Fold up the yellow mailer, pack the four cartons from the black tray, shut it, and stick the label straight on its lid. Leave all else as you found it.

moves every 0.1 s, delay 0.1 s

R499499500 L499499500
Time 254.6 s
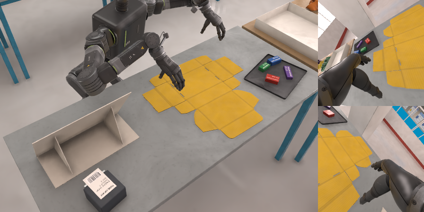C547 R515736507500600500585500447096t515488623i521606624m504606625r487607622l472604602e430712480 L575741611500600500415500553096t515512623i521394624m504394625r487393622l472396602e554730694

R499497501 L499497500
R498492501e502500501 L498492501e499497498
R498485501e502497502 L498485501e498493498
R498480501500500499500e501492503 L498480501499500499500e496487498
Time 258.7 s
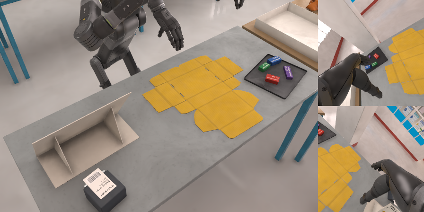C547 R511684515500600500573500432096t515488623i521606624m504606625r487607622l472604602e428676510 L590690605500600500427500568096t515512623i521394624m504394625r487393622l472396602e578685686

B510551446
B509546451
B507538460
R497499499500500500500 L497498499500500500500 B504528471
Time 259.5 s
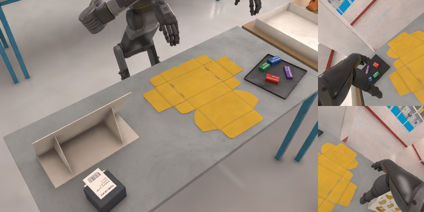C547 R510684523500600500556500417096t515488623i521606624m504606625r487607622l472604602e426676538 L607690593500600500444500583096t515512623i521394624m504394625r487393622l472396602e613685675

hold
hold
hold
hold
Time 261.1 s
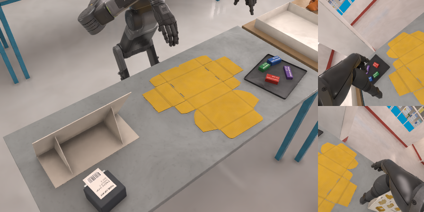C547 R509684522500600500556500417096t515488623i521606624m504606625r487607622l472604602e427675537 L606690593500600500444500583071t515512623i515396624m506455579r490460573l479462572e613685675

Lm500500496r500499496l501499495
Ri499500500m500496500
Ri497500500m500476497r500484501l500495502 Lr500500498l500499499
Ri496500500m501450480r500456492l502471507 Lr500500499l500500499
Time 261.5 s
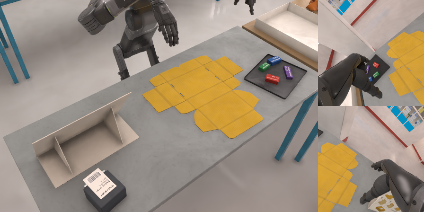C547 R509684522500600500556500417096t515488623i521606624m504605625r487607622l472604602e427675537 L606690593500600500444500583071t515512623i515396624m506456574r490460567l479461560e613685675

Ri495500500m502446456r502439465l506443491 Ll500501500
Rm502468457r503454448l507443463 Ll501500500
Rm501489475l504469455
Rr501497482l500494469
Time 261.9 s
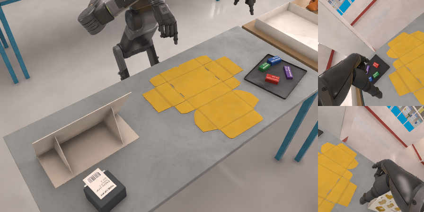C547 R509684522500600500556500417072t515488623i515605624m506546585r489542588l478545592e427675537 L606690593500600500444500583071t515512623i515396624m506456574r490460566l479461559e613685675

Rm500499495l500500490
Rr500501496l501501496
hold
Rr500500498l501500498
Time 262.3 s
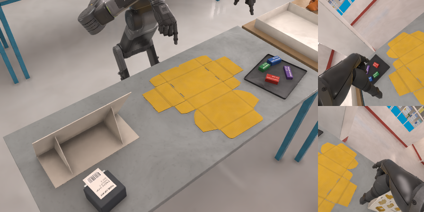C547 R509684522500600500556500417072t515488623i515605624m506544575r490540569l479538562e427675537 L606690593500600500444500583071t515512623i515396624m506456574r490460566l479461560e613685675

Rr500500499l500500499
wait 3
R500501501500499500500i500498501 L499500500500501500500i500501500
R502508499499493499500t500506502i500488502 L498507495499507500500t500494501i500506501
R505517497499486499500t500511501i500483499 L497515490498514499500t500489502i500511501
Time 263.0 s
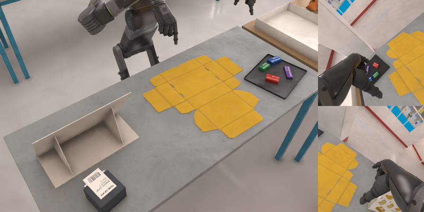C547 R509685522500600500557500418071t515488623i515604624m506544574r490540566l479539559e427676538 L606690592500600500445500583069t515512623i515399625m506456574r490460566l479461560e613685675

R506522496499482498500t500511501i500487497 L497520487498518499500t500488501i500508500
R507523496498481498500t500510499i500490489 L497520486498519499500t500489499i500505498
R507522495498482498500t500509495i501489484 L496520486498518499500t500490492i500507490
R507522496498482498500t500511489 L496520487498518499500t500489486i500510484
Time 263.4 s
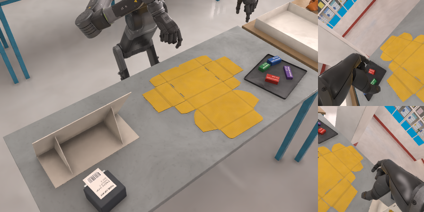C547 R512693521502600499574498433049t515501624i515585620m506544574r490540566l479539559e423681539 L605697587501600498464502593050t515498624i515410626m506456574r490460566l479461560e612689677

R507523496499482498500t500512484 L497520487497519499500t501490484i501510484
R507523496499482498500t500507490i499501500 L497519487497518499500t500495491i500503492
R507522496498481498500t500507499i501493498m500500499r500500499l500500499 L497520486498518499500t499498497i499499500
R507522496498481498500t500499500i500499500m500500501r500500499l501500500 L497520486498519499500t500493498i500505500m500500499r500500499l500500499
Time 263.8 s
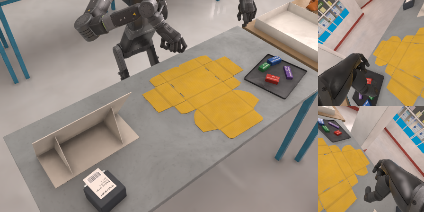C547 R515702519504600498589495454031t516515610i516578608m506544574r490540566l479539559e420686541 L604706581501600495490505599031t516485609i516422608m506456574r490460566l479461560e610694677

R507522495498482498500t500504498i501496499m500499500l501500500 L497520487498518499500t500498498i500502498m500501500r499500500l499500500
R507523496499482498500t500500495i499503500m500500501r500500501l500500501 L496520487498518499500t501494499i501506498m500500499r500500499l500500499
R507523496499482498500 L497520487498518499500t500502500i500498499m500500501r500500501l500500501
R507523496498481498500 L497520486497519499500t500502500i500498500
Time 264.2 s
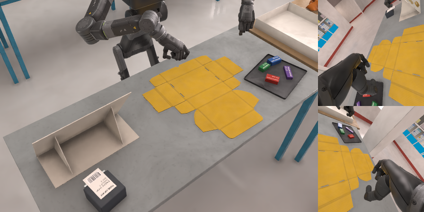C547 R519713516508600497598492482026t516518607i516575607m506543574r490540566l479539560e421691542 L602716575500600492520508598024t516480607i516426608m506456574r490460566l479461559e609698674

R507523496498481498500 L497520486497519499500
R507522496498482498500 L497519486498518499500
R507522496498482498500 L497519487498518499500r500500499
R507523496498481499500 L497520487498518499500
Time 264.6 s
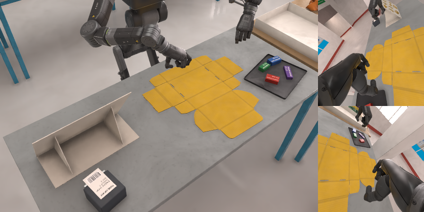C547 R523723514511599497599489509028t516517606i516577607m506544575r490540567l479539560e425696542 L601724568499599489545510589028t516483607i516423608m506456575r490460567l479461560e606702668

R507526495498481499500 L498524487498518499500
R507530494498483499500 L499528487498517499500
R505540492499489499500 L503538490498511499500
R503548491499495499500e513514506 L506547493499505499500
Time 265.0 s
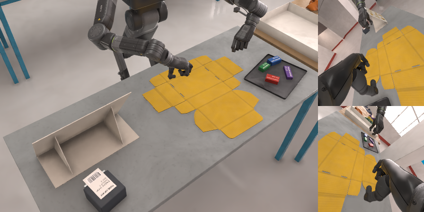C547 R526735511513599498594488533028t516517606i516577607m506544575r490540567l479539560e433700543 L601735563497599487565512575028t516483607i516423608m506456575r490460566l479461560e603704659

R501551491 L509552496499501499500
R500551491498500499500 L509552497
R500553492 L509553497499500499500
R500552491 L508552497
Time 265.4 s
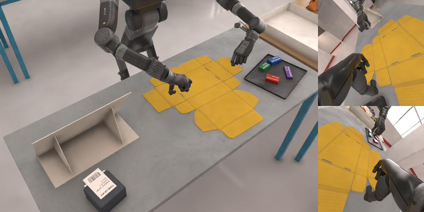C547 R526757507515599498593487536028t516517606i516577607m506544575r490540567l479539560e438706546 L604757560497599486567513573028t516483607i516423608m506456575r490460566l479461560e598710655

R501550494499501500500 L505550498
R500546498 L502546499
R500535500 L500535501
R499522501 L499522501
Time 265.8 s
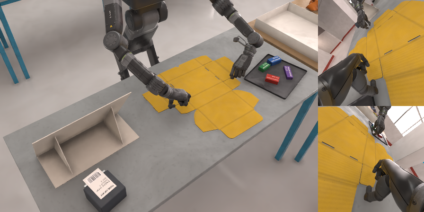C547 R527777505515599497593487535028t516517606i516577607m506544575r490540567l479539560e448713550 L606778559497599486567513573028t516483607i516423608m506456575r490460566l479461560e591715648

R499510502 L499509501
L499502501
R500499501
hold
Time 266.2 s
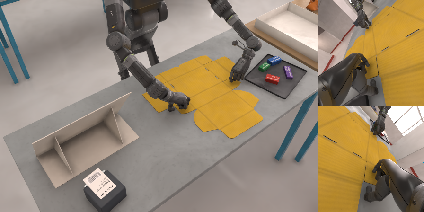C547 R526782505515599497593487535028t516517606i516577607m506544575r490540567l479539560e451714551 L606781559497599485567513573028t516483607i516423608m506456575r490460566l479461560e589716646

hold
hold
Rt501499500
R500498501
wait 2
R499498501
hold
Rt499500500
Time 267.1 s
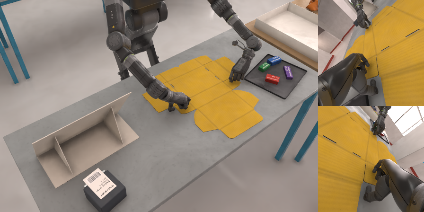C547 R527781505515599497593488535028t517517607i516577607m506544575r490540567l479539560e451714551 L606781559498599486567512573028t516483607i516423608m506456575r490460566l479461560e589716646

hold
R500501501
Lt501501500
R500501502
hold
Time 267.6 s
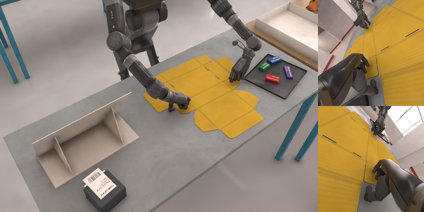C547 R527782505515599496593488535028t516517607i516577607m506544575r490540567l479539560e451714551 L606781559498599485567512573028t516483607i516423608m506456575r490460566l479461560e589716646

hold
Rt501500500 Lt500501500
hold
R502500504 L496500499
R505500506 L493500497
R507500508 L491501496
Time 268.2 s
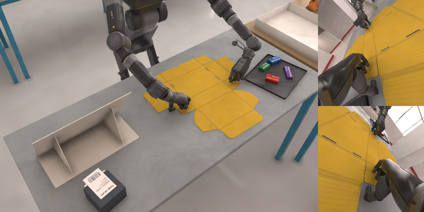C547 R527782505514599496593488535028t516517607i516577607m506544575r490540567l479539560e451714551 L606781559498599485567512573029t516484607i516423608m506456575r490460566l479461560e589716645

R506499507 L492501497
R504497505 L494499498
R503494504 L496496499t500499499
R503491504 L496492499499500500500
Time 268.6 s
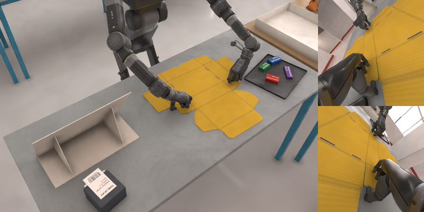C547 R529781507514599496593488535030t516515607i516577607m506544575r490540567l479539560e451715551 L604781558498599486567512573030t516485607i516423608m506456575r490460566l479461560e588716645

R503488504t501502499 L496488499t501497499e505498505
R503486505t501503499 L495485498e506496504
R505484505e495494495 L494484497t501497498
R507482506t502504498e496493495 L491481495
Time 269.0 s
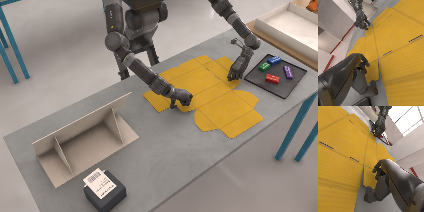C547 R529778507514599496593488535030t516515608i516577607m506544575r490540567l479539560e449714551 L604778558498599485567512573030t516485608i516423608m506456575r490460566l479461560e590716648

R510479508 L488480493t501496498
R514478511 L485478490
R518479514t501504498 L481479487t501496498
R522482517t501504498 L476481484
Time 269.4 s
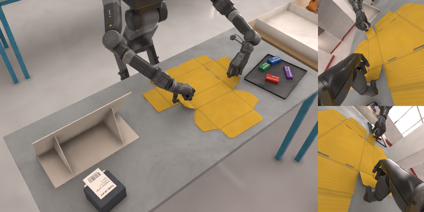C547 R533769509514599496593488535029t516516607i516577607m506544575r490540567l479539560e447711549 L601769556499599485567512573029t516484607i516423608m506456575r490460566l479461560e592714649

R525486520 L472486481
R529493521 L470494479
R530500522t501499500 L469501479
R527511520 L472512481t500502501
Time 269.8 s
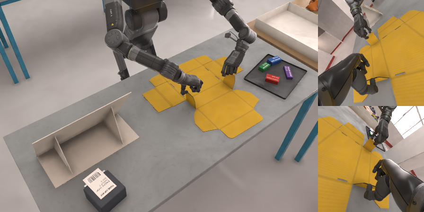C547 R543762516514599496593488535024t517521605i516577607m506544575r490540567l479539560e450710548 L590762548498599485567512573024t517479605i516423608m506456575r490460566l479461560e591713646

R523522517t500496501 L476523484t500504501
R516532512t500495502 L484533489t500506502
R512529509t499497501 L487530492t500503501
R504528506500500497500t499498500 L493528498498500501500t500503500
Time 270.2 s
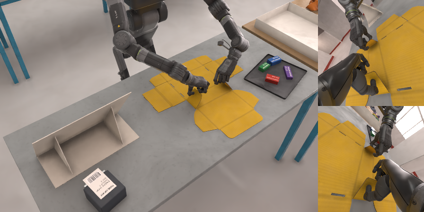C547 R551770522514599497593488535027t517518606i516577607m506544575r490540567l479539560e458713552 L582770543498599486567512573027t517482606i516423608m506456575r490460566l479461560e585716640

R498527503501500496500t499499500 L498526502497500502500t500501500
R499515501 L499515501t499500500
hold
hold
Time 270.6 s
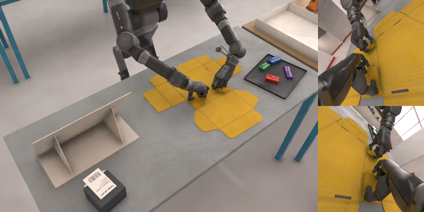C547 R552780523518598498592484535028t516517606i516577607m506544575r490540567l479539560e462717556 L580779542496598483567515573028t516483606i516423608m506456575r490460566l479461560e580719638

hold
R494481496499500502500 L506482505501500499500t500501500
R487461491499500503500e478485482 L513462509502500498500
R481448487499500502500e472480478 L519448513e528484519
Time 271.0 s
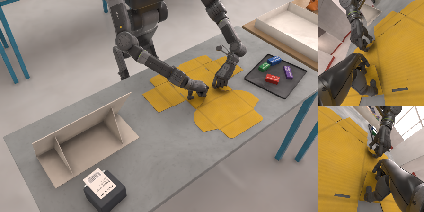C547 R551775522516599497593486535028t516517607i516577607m506544575r490540567l479539560e461716555 L582776543497599484567514573029t516483607i516423608m506456575r490460566l479461560e581719639

R476451490 L517451519501500500500
R468464501500498501500 L509464531501501501500
R460478514501497501500 L500478542501503501500
R456492525502497501500 L492492550502504501500
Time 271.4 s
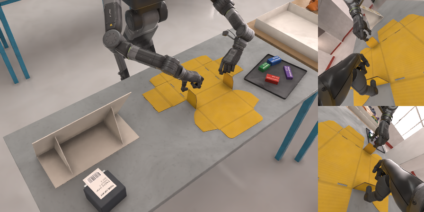C547 R540759520514599496592488537028t516517607i516577607m506544575r490540567l479539560e447710548 L588759552498599486567512573029t516483607i516423608m506456575r490460566l479461560e592714648

R454497530503497501500 L488497553503504502500
R455501531503496502500 L486500553503504502500
R455501531503496502500e455496506 L486501553502504502500
R456501531502496502500e456492507 L486502552502504502500
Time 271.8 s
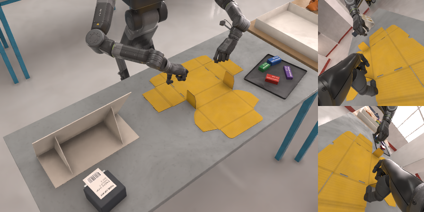C547 R524758530513599499591488540028t516517607i516577607m506544575r490540567l479539560e427711550 L584758571496599488571511570029t516483607i516423608m506456575r490460566l479461560e598716668

R455502532502496502500 L486502553502504502500
R455502531503496501500 L486501552503504502500
R457505529503496501500 L486505550503504502500
R469520522502497501500 L490520537
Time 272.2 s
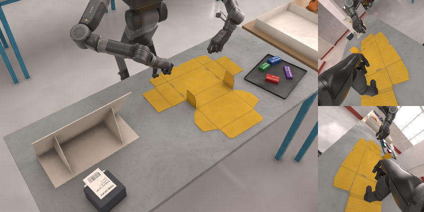C547 R503758545511599503589489545028t516517607i516577607m506544575r490540567l479539560e408707554 L578758595493599492574511566029t516483607i516423608m506456575r490460566l479461560e600714688

R480537514 L494537524501502501500e494503518
R491547506501499501500 L498547510
R498547501 L500547503
R501536500 L500537500
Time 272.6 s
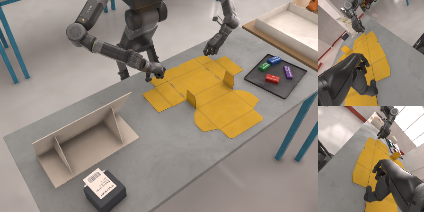C547 R496773550509599505588489547028t516517607i516577607m506544575r490540567l479539560e401709559 L576774604492599493576511564029t516483607i516423608m506456575r490460566l479461560e598715696

R500524500 L500525500
R499511500 L500510500
L499503501
hold
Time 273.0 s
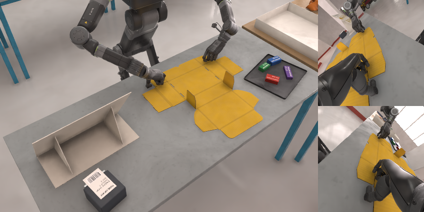C547 R496782550510599505588489547028t515517607i516577607m506544575r490540567l479539560e404714561 L576782604492599493576511564028t515483606i516423608m506456575r490460566l479461560e595719695

Rt501500500 Lt501500500
hold
R502501502 L498502499
R505501505t501499500 L495502497
R507501507 L492501496t502501501
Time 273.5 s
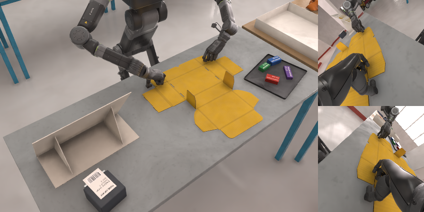C547 R497782550509599504588490547028t516517606i516577607m506544575r490540567l479539560e404714561 L576782604493599493576510564028t515483606i516423608m506456575r490460566l479461560e595719695

R508500507t501499500 L491501496
R507499506 L492500497
R504496503t501500500 L495497498
R503493503 L496494499
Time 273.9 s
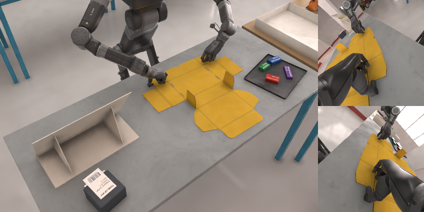C547 R499782552509600504588490547030t516515607i516577607m506544575r490540567l479539560e406715561 L573782602493600493576510564030t516485607i516423608m506456575r490460566l479461560e595720694

R503490503 L496491499t501498499
R503487503 L496487499
R504485504t500503499 L495485498t500497498
R506483505 L494483496
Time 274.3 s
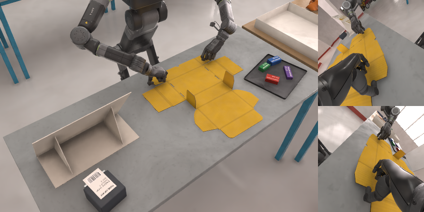C547 R499779552509599505588490547030t517515608i516577607m506544575r490540567l479539560e405714560 L573779602492599493576510564031t517485608i516423608m506456575r490460566l479461560e595719694

R508480506t500504498e502493494 L491481494t500496498
R511478509 L488479492t499496497
R515478512t499505497 L484478489t499495497
R520480515t499505498 L479479486
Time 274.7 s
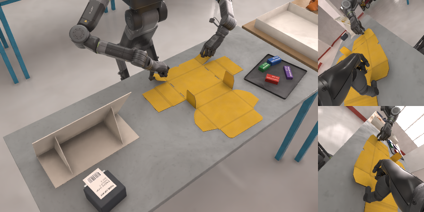C547 R502770554509600504588490547030t517515607i516577607m506544575r490540567l479539560e405711558 L571771601493600493576510564030t517485607i516423608m506456575r490460566l479461560e597717694

R524483518 L474483483t498495498
R528489520t499504498 L471489480t498496498
R531496521 L470497478
R530506520 L471507478t499501500
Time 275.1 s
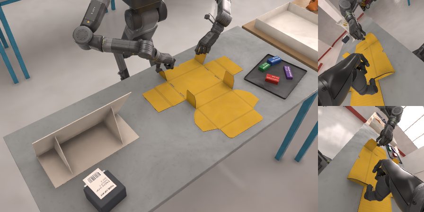C547 R511763561509599504588490547024t516521605i516577607m506544575r490540567l479539560e410711556 L561763595493599493576510564024t516479605i516423608m506456575r490460566l479461560e597718688

R527517517t500497501 L475518480t499503501
R520527513t500495502 L481528485t499506502
R515531510t500495502 L486531489t500505501
R508529507501500498500 L491529495499500501500
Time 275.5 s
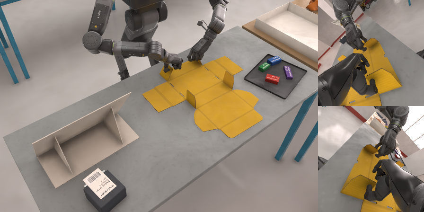C547 R520769566509599505588490547026t516519606i516577607m506544575r490540567l479539560e419718557 L552769588492600494576510564026t515481606i516423608m506456575r490460566l479461560e592724680

R502528504501500497500t500497501 L496529500498500502500t500503500
R498522500501500497500t500499500m500499499 L500522502497499502500t501501500m500501499
R499510500 L500509501
hold
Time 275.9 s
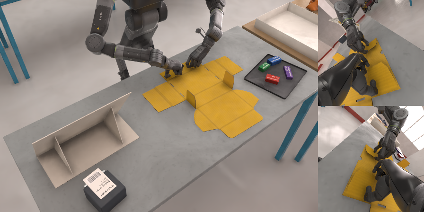C547 R522780568512599506587486547029t516516607i516577607m506544574r490540567l479539560e422723560 L550780586490599491575513564028t516483606i516423608m506457574r490460566l479461560e588728679

hold
R494481496500500502500 L506481505502501499500t501501500
R487460491499500503500 L513460510503501498500
R482446485 L520447513
